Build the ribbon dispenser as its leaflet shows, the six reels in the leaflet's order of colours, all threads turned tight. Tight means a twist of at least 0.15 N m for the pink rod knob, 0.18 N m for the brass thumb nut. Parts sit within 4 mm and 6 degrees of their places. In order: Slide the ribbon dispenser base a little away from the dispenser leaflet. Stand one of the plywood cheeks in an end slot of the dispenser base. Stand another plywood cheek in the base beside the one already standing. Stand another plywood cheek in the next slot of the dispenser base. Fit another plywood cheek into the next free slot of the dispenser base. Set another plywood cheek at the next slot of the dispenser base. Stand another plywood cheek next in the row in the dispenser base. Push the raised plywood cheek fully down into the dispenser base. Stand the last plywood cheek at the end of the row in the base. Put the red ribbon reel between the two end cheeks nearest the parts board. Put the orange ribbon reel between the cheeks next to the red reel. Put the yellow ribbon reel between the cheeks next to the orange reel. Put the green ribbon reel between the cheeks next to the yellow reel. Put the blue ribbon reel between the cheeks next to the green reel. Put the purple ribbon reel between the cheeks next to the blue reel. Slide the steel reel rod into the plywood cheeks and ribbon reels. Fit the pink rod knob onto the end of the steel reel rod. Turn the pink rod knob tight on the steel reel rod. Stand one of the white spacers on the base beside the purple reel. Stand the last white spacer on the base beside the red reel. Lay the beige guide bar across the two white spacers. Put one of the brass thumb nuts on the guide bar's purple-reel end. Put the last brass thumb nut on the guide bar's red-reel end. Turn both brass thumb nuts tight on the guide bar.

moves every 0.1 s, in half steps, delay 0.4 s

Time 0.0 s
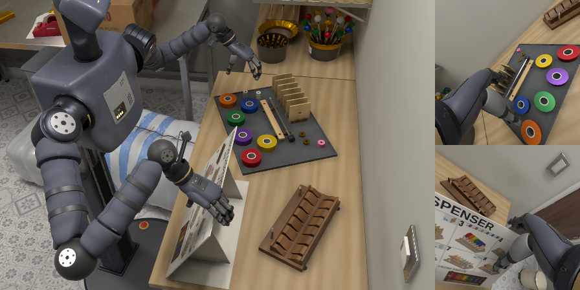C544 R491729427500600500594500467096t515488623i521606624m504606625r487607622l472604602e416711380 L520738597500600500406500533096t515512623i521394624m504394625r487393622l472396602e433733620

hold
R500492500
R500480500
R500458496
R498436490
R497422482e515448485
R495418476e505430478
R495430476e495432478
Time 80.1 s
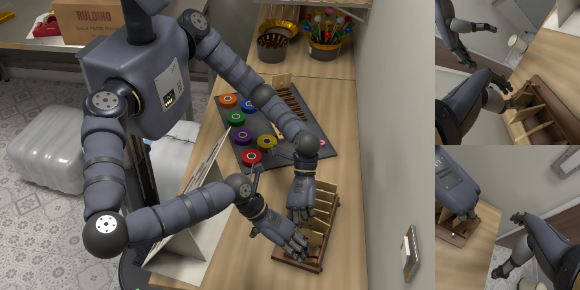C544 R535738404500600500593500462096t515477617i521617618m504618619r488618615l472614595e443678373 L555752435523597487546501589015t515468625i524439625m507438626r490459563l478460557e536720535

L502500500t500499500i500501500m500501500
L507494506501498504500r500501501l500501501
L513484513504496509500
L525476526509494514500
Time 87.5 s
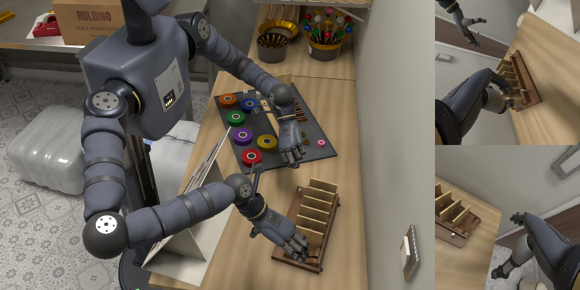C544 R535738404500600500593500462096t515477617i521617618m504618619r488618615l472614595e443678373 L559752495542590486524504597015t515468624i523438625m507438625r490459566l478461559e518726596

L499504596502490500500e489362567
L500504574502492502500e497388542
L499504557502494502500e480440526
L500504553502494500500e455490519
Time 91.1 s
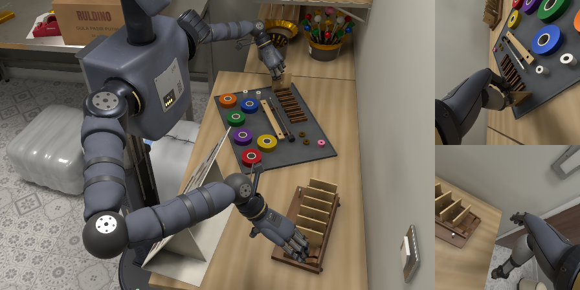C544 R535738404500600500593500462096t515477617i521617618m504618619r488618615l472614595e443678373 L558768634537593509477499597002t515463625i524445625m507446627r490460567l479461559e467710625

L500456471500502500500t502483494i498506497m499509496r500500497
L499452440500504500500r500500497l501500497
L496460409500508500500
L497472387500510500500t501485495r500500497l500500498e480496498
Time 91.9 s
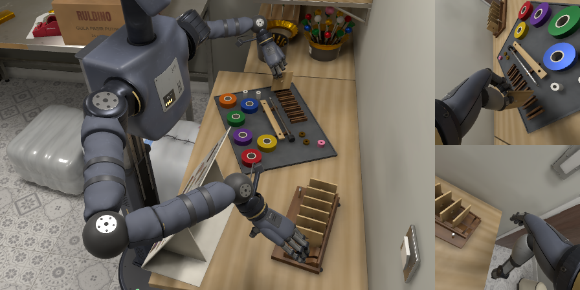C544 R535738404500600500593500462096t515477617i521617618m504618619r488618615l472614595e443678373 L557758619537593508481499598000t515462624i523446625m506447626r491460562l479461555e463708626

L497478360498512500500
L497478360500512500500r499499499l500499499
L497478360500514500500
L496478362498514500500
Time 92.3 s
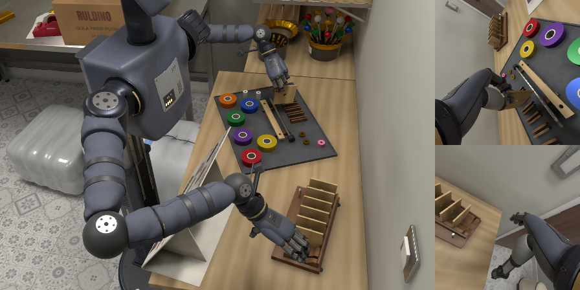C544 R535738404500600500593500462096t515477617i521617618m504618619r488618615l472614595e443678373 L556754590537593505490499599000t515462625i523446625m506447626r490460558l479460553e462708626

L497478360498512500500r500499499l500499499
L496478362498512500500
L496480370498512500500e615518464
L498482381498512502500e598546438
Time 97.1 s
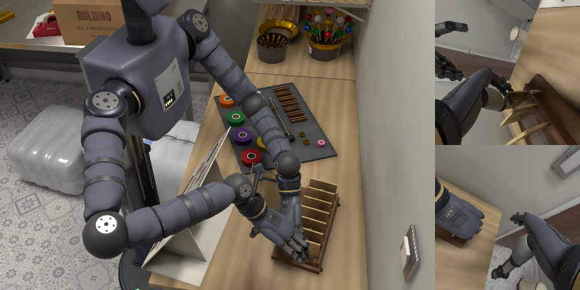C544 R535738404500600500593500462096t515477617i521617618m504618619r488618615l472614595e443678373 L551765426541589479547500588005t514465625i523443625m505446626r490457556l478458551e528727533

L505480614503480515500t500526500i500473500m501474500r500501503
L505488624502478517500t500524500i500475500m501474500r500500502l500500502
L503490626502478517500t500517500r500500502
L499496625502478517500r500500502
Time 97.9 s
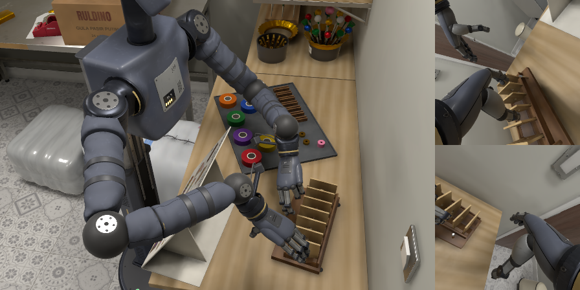C544 R535738404500600500593500462096t515477617i521617618m504618619r488618615l472614595e443678373 L552753456532594486530504595087t515503624i524401626m506402625r490459563l478460557e530730559

L458528614502478517500
L453536610505480515500
L448540605505480515500
L444542602503480515500
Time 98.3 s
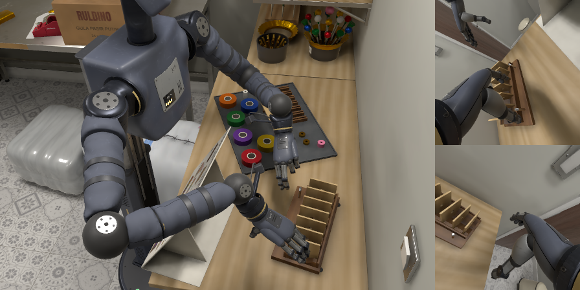C544 R535738404500600500593500462096t515477617i521617618m504618619r488618615l472614595e443678373 L549755483522597493513504599092t515507624i524400625m507400625r490459565l479460559e523730583

L445542600503480515500
L448544593503482515500e443430579
L455544580503484513500
L472540551503490507500
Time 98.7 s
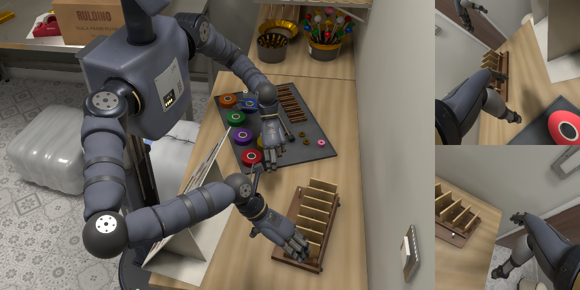C544 R535738404500600500593500462096t515477617i521617618m504618619r488618615l472614595e443678373 L538762506511599497497503600092t515507624i524400625m507400625r490459566l478461559e510723607

L489534520502496502500
L497522503
hold
hold
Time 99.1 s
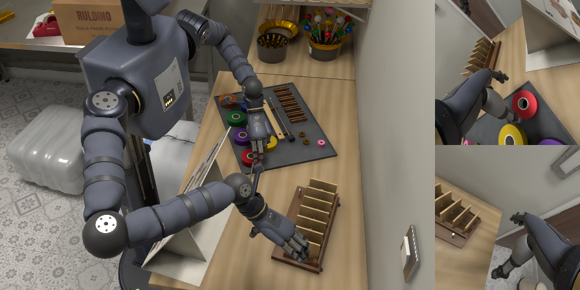C544 R535737404500600500593500462096t515477617i521617618m504618619r488618615l472614595e443678373 L527771526501600499484501599092t515507624i524400625m507400625r490459566l478461559e498708624

hold
hold
hold
L500514498
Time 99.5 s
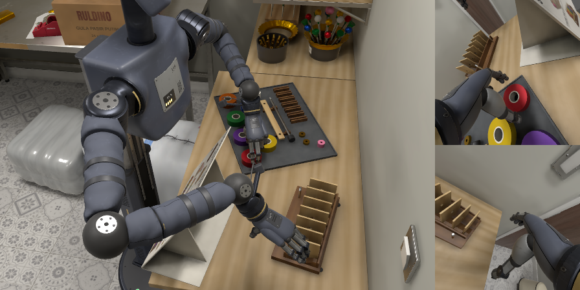C544 R536738404500600500593500462096t515477617i521617618m504618619r488618615l472614595e443678373 L526776529500600500482500598092t515507624i524400625m507400625r490459566l478461559e496707625

L500526500t500496500i500504500m500504500
L500532500t500495500i500505500m500505500
L500530500t500495500m500505500
L500518500t500496500i500504500m500505500
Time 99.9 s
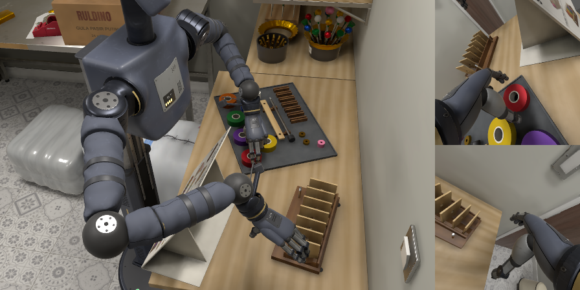C544 R535738404500600500593500462096t515477617i521617618m504618619r488618615l472614595e443678373 L525776529500600500482500598092t515507624i524400625m507400625r490459566l478461559e496708625

L500506500t500495500i500504500m500505500
Li500505500m500505500
Lt500495500i500504500m500505500
Lt500496500i500505500m500505500
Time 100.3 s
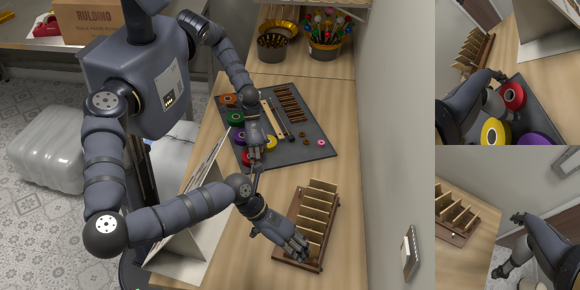C544 R535738404500600500593500462096t515477617i521617618m504618619r488618615l472614595e443678373 L525782529500600500482500598082t515501624i524405625m507405625r490459566l478461559e495711623

Lt500498500i500501500m500501500
Lt500492500i500503500m500503500r500500498l500500499
Lt500486500i500505500m500505499r500500497l501500497
Lt500484500i500506500m500507499
L500496500t500484500i499509500m500509499r500500497l501499497
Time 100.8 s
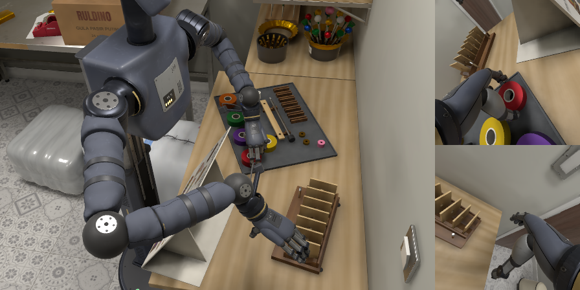C544 R535738404500600500593500462096t515477617i521617618m504618619r488618615l472614595e443678373 L526782529500600500482500598072t515498624i524410625m506410625r490459566l478461559e495711623

L500482500t501484500r500500497l501499497
R502498502t500498499i500501499m500501499r500501499l500502498 L502464500500498502500
R505496513503500497500 L514440501496488507500r500500497l500500498
R511490531503498495500 L529422500491478512500l500500498
R521480560507496489500l499502498 L545424502486468517500
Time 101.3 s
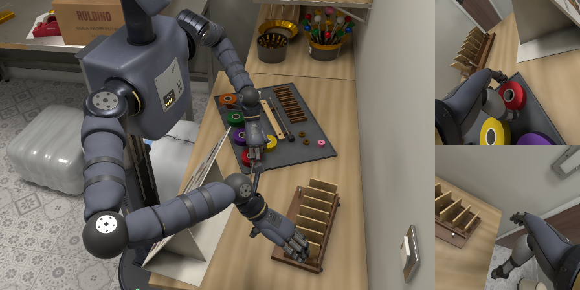C544 R535738404500600500593500462096t515477617i521617618m504618619r488618615l472614595e443678373 L526782529500600500482500598070t515496624i524410625m507411625r490459563l479461556e495711623

R530470587509494486500 L555436502483458523500r500499497l500499498e506476512
R536466602512494484500 L561442503482454525500e499490506
R539464609512494482500 L561444503482454525500
R539464611515494481500e564514525 L563444504482452525500
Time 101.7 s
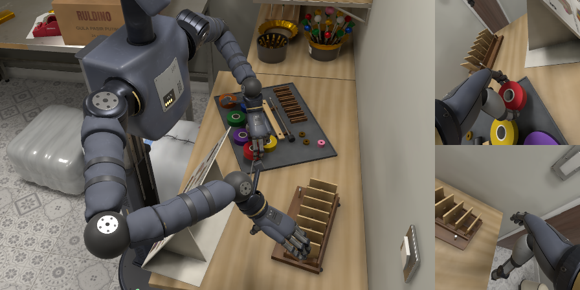C544 R537737407502600501593499463096t515475616i521618617m504619618r488619614l473613595e444678374 L528770529496600496474502596070t515496624i523411625m506411625r490459560l479460553e498705626

R539464611515494481500e566512527 L561446503480452524500r499499499l500499499
R539464609515492481500e568514534 L559444503480454524500
R539464609513492480500e570522542 L557444503480454524500
R539464609512494482500e571520547 L559444503482452525500
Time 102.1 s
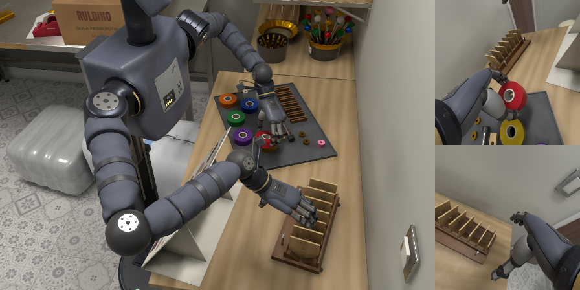C544 R544730428513599509594491466096t515475616i521618617m504619618r488619614l472613596e454681377 L540757529482596480444507582070t515496624i523411625m506411625r491459557l479459552e498701628

R539466611514494483500e572520553 L559446503482452525500
R541466612515494481500e569520559 L557446501480454524500
R539466609515494481500e566520564 L557446501480454524500
R539464609513492480500e561520567 L557444503483454523500
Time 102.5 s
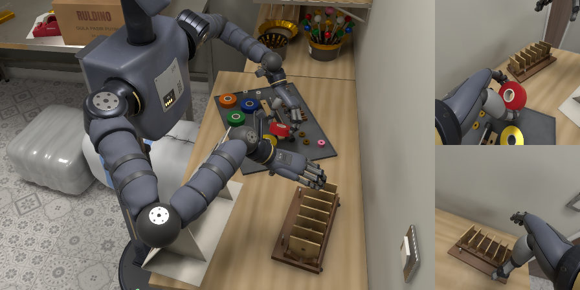C544 R553722452526594520593481470096t515475616i521618617m504619618r488619614l472613596e469685384 L553745528476588459418504557070t515496624i523411625m506411625r490458556l478458551e497703627

R539466609513492480500e559516573 L555444502483452523500
R539464609515494481500e555516576 L555444502480452524500
R539466609515494481500e549516581 L555446500480454524500
R538468605512494482500e543516581 L553446500480454524500
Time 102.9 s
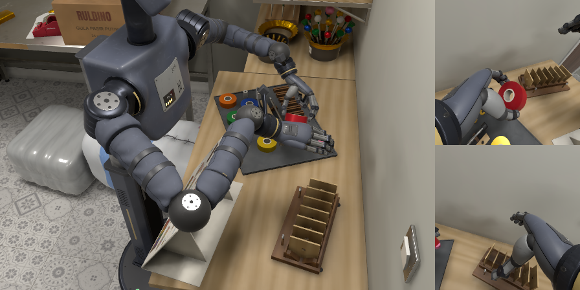C544 R562714476537588531591471471096t515475616i521618617m504619618r488619614l472613596e484689396 L565733528478576439404493526070t515496624i523411625m506411625r490458556l478458551e500707624

R534470596512494482500e536510576 L549448499483456523500
R525476569509496486500 L537460500486466517500
R515484542506498491500 L525472499491478512500
R506492518 L511488498494488507500
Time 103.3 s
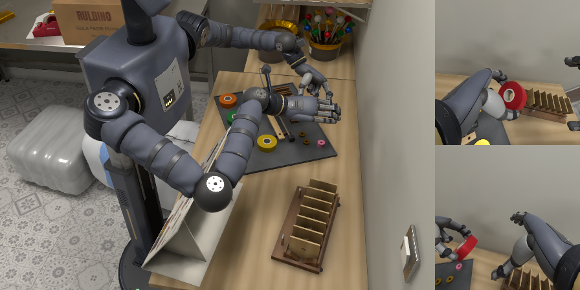C544 R571706500547578541588462473096t515475616i521618617m504619618r488619614l472613596e496692413 L578720528490564424403477494070t515496624i523411625m506411625r490458556l478458551e506710620

L502494498
R498500500
hold
hold
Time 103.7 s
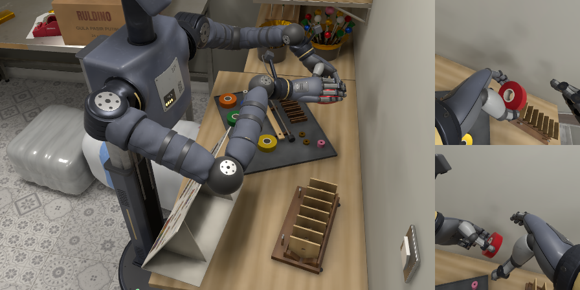C544 R577701516553571547585455473096t515475616i521618617m504619618r488619614l472613596e502693425 L587712528502555417411463473070t515496624i523411625m506411625r490458556l478458551e514710616

hold
Rm500499500
Rt500503502i498497502m500483503r500492503l499502498
Rt502506505i496492505m500447492r500459502l501481510
Rt501510506i495489506m501432470r501427478l504445506
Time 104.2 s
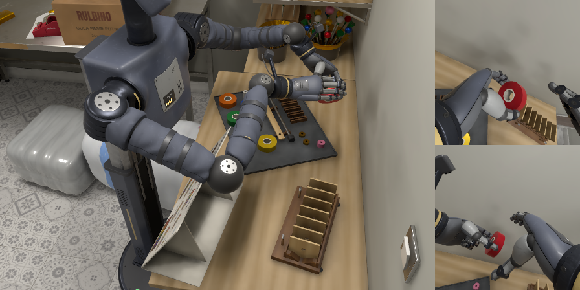C544 R577701517553570547585455473096t515475616i521618617m504619618r488619614l472613596e502694426 L587711528503554416412462472070t515496624i523411625m506411625r490458556l478458551e514710615

Rt500510505i496490505m502446456r502433453l507429477
Rm502476469r501463455l505447453
Rm501494487l502481459
Rt499501501m501499493r501499490l500500482
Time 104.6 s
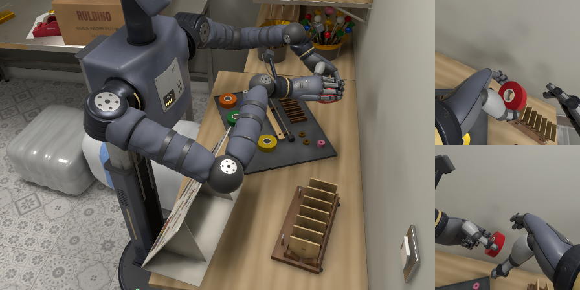C544 R577701517553570547585455473096t516479619i518613620m504582617r488593619l473602603e502694426 L587711528503554416412462472070t515496624i523411625m506411625r490458556l478458551e514710615

Rl500501495
Rr501501497l501500498
Rr500500498
Rl500500499
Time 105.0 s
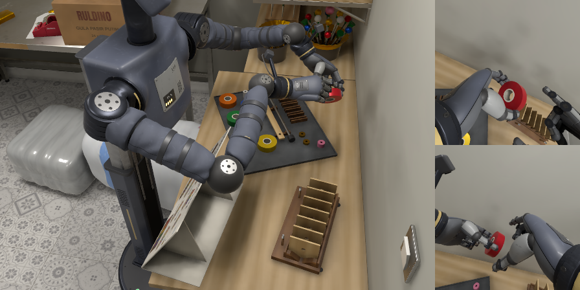C544 R577701517553570547585455473072t516488623i515606624m506544579r489540571l478538563e502694426 L587711528503554416412462472070t515496624i523411625m506411625r490458556l478458551e514710615

Rr500500499l500500499
hold
hold
hold
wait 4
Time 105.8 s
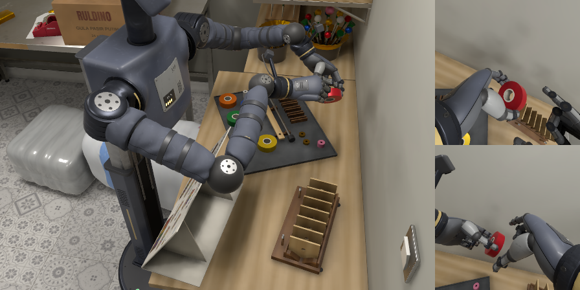C544 R577701517553570547585455473072t515488623i515605624m507544574r490540566l479539560e502694426 L587711528503554416412462472070t515496624i523411625m506411625r490458556l478458551e514710615

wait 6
R507506506t500507502i500493502
R515514514498498498500
R524524522t500504501i500492502e510492521 L500500500
R529532525t500506502i500491502m500500499r500500499l500500498e515480524
R526528522t500503500i500495500m499500500r500501500l501500500e511488523
R517522516r500500501e506502520
R506512508m500500501r500500501l500500501
Rt500501499i500498499
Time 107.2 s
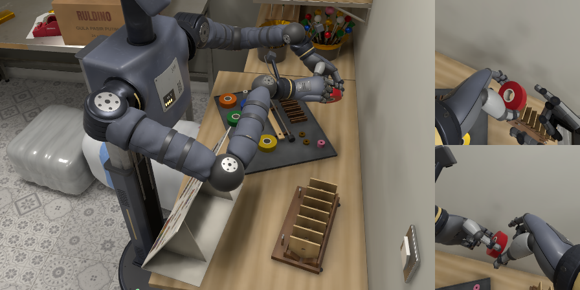C544 R580704519553570547585454474063t515494625i515598626m507544574r490540566l479539560e503694429 L587711528503554416412462472070t515496624i523411625m506411625r490458556l478458551e514710615

Rt500503500i500496500
Rt500504500i500496500
R500500500t500504500i500495500
Ri500495500 Lt501488500i500506500m499506499r500499500
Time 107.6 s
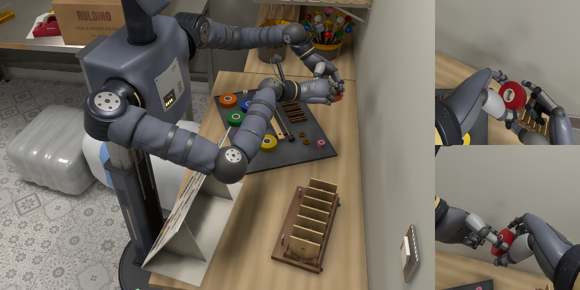C544 R584709523553570547585454474056t515497625i515593626m506544574r490540566l479539560e505693433 L587711528503554416412462472070t515496624i523411625m506411625r490458556l478458551e514711615

Rt500503500i500495500 L500500500502500500500t500496500i500502500m500502500
Rt500503500i500501500 Lt500501500i500499500m500499500r500501500
Rt500504500 Lt500502500i500498500m501498500r500501500
Ri500494500m500500499r500500499l500500499 L500498502t500503500i500496500m500496500
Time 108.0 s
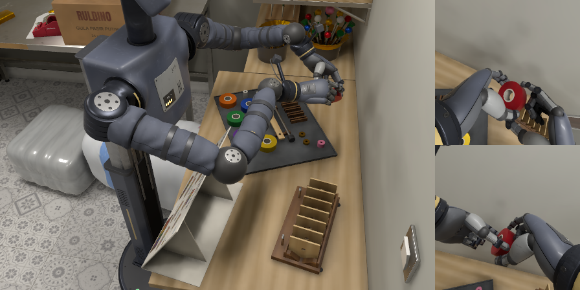C544 R584709523553570547585454474050t515501625i515589625m506544574r490540566l479539560e505693433 L587711528503554416412462472070t515496624i523411625m506411625r490458556l478458551e514710615

Rt500509500i500488500m500500497r500500497l501500498 L499490514t500504500i500495500m500496500
R500500498t501513500i501483499l501500497 L495482530500502500500t500508500i500491500m500491500r500500503l500501503
R499506487t501514500i501486499m500500497r500500497 L488476555500504498500r500501504
R498516473498500502500t501516500i501485499m500500497r500500497l501500497 L479476575503510495500r500501507l501502506
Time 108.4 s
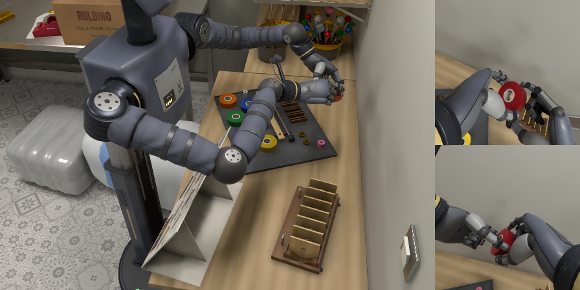C544 R584709523553570547585454474048t515504625i515589625m506544574r490540566l479539560e505693433 L587711528503555417412462472074t515498624i524409625m506410625r490458556l478458551e514710615

R495532448492504506500t500517499m500500497r500500497 L457502581511522488500l500501503
R494544427485510511500m500500497r500500497l500500498e487496458 L437532578518534482500r500501504
R491552412477516519500m500500497r500500497l500500498e491482459 L426550576521540478500r500500502l500500502
R487552405470520526500e495474466 L420556572523542479500r500500502
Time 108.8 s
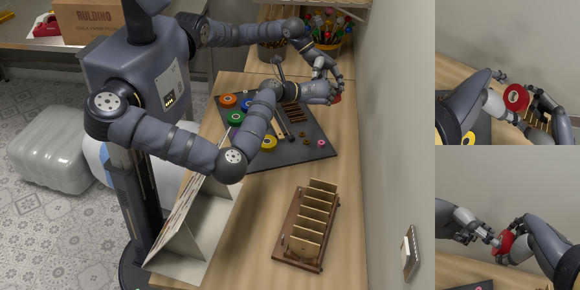C544 R585709522553570547585454474045t515504625i515585625m506544571r490540563l479539557e504693432 L586708534502555417411462473090t515506624i524400625m506401625r490459559l478459553e511708619

R485554402465522529500t501516500m500500497r500501497l500501498e497474475 L420560572523544479500r500500502
R484556406463524529500e500478484 L420562572523544479500l500500502
R486556407463524529500m500500497l500501498e502482492 L420562572523544479500
R487560413465522529500m500501498r499501499l500501499 L420562572523544479500l501500501
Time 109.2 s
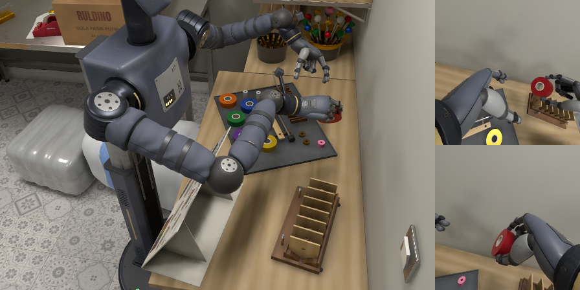C544 R583718508550579536587458472045t515505624i515585625m506544568r491540560l479539554e502692424 L574713551492564424404475489092t515507624i524399625m507400625r490460564l478460556e492714622

R490562434475516521500 L420560572523544479500
R493562459483510513500 L419560570523544479500
R497552479490506506500r500502499l500501499 L419560570523544479500
R497538493 L418560572521544478500
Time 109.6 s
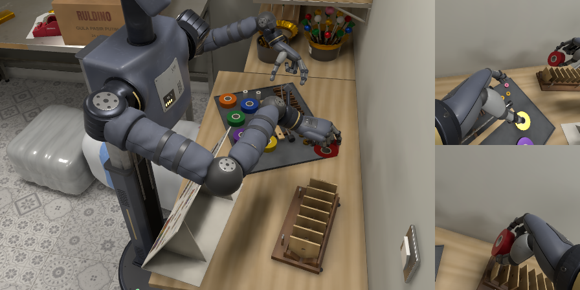C544 R579731486535593506589469467045t515505624i515585625m506544564r491541557l479540552e501688420 L557726568482578440402491517092t515507624i524399625m507400625r490460566l478461559e471719620

R500520500e501504504 L418560572522544476500
R500506500 L418560572524542477500
L418560572525542479500e446498467
L419560570523544479500e456510457
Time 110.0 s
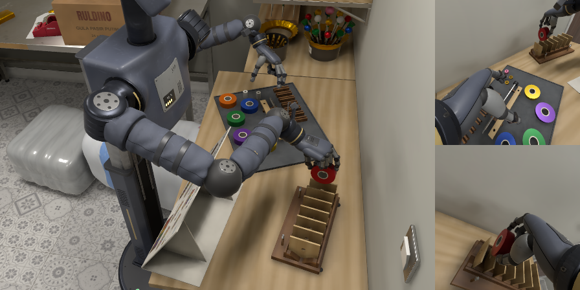C544 R578744475524596490589474463045t515505624i515585625m506545563r490542557l478541551e501691420 L540739584480590460411501546092t515507624i524399625m507400625r490460566l479461559e453718616

L419562568523544479500e459504462
L424564565521540480500e459492472
L441566552518532486500e471494481
L462566532512520490500
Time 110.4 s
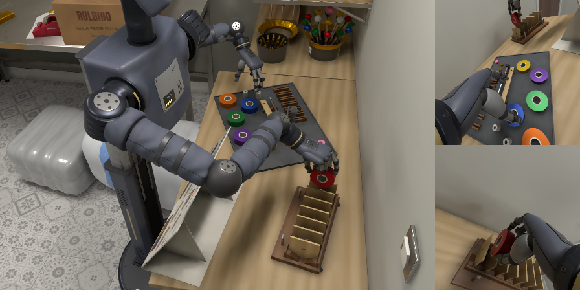C544 R578746475524596490589474463045t515505624i515585625m506545563r490543556l478542551e501692421 L522752600487597481430504571092t515507624i524399625m507400625r490460566l479461559e439717609

L482556516507510495500
L495542505502504498500
L500522500
hold
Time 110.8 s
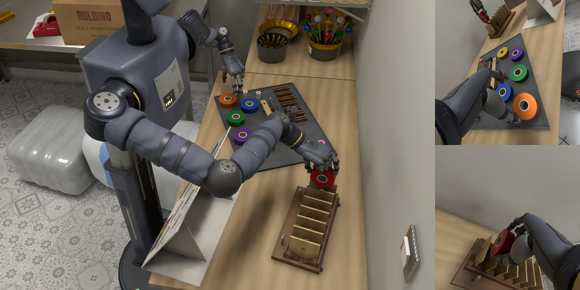C544 R578746475525596490589474463045t515505624i515585625m506545563r490543556l478542551e501692421 L507766614498600497453501588092t515507624i524399625m507400625r490460566l479461559e431717603

L500500500
hold
L500500500
hold
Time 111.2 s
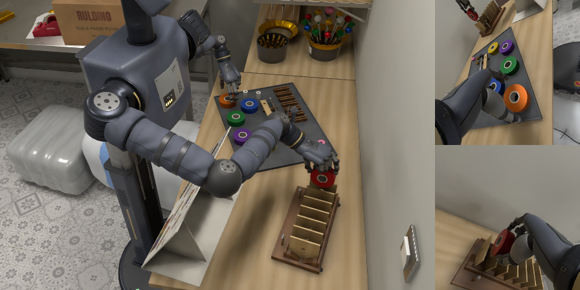C544 R578746475524596490589474463045t515505624i515585625m506545563r490543556l478542551e501692421 L505775616500600500457500590092t515507624i524399625m507400625r490460566l479461559e431718601

hold
L500512500
L500526500t500495500i500505500m500505500
L500532500t500494500i500506500m500506500
L500530500i500506500m500506500
